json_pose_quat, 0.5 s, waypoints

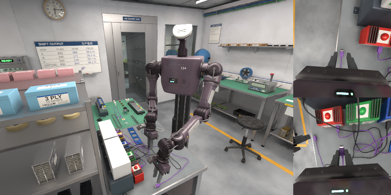R 427 -91 123, 25 7 -97, -56 -80 -20, 16. L 587 27 74, 20 -14 -97, -57 -82 0, 30. Base. Camera 1120 245 790, -83 -42 -36, -45 89 -2
{"right": {"position": [0.427, -0.091, 0.123], "rotation": [0.071, -0.943, 0.305, -0.111], "gripper": 0.016}, "left": {"position": [0.587, 0.027, 0.074], "rotation": [0.039, 0.947, -0.297, 0.119], "gripper": 0.030}, "base": [0.000, 0.000, 0.000]}

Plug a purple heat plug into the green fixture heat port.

{"right": {"position": [0.427, -0.090, 0.123], "gripper": 0.000}, "left": {"position": [0.576, 0.036, 0.014]}}
